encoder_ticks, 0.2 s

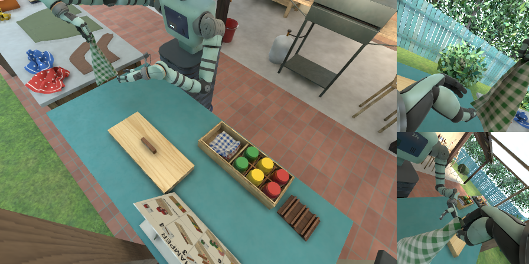R joints 108 24 -38 16 158 -137 -28, 600 -68 1143, -5 14 -99, -30 94 15, 0, tips 11 39 102, 18 47 104, 3 46 104. L joints 31 22 -13 115 55 -59 93, 550 52 993, 19 -94 -27, -98 -21 4, 35, tips 13 -16 105, 18 -63 105, 4 -63 105. Torso joints 219. Base. Camera 883 836 1646, -44 -33 -83, -68 73 7
3278,2321,1614,2232,3842,489,1735,0,11,39,102,18,47,104,3,46,104,2403,2295,1902,3352,2672,1371,3107,35,13,-16,105,18,-63,105,4,-63,105,219,0,0,2048

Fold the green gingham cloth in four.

3278,2321,1615,2232,3842,489,1735,0,14,43,100,17,42,102,3,46,104,2433,2277,1892,3389,2607,1238,3211,35,13,-16,105,18,-63,105,4,-63,105,219,0,0,2048
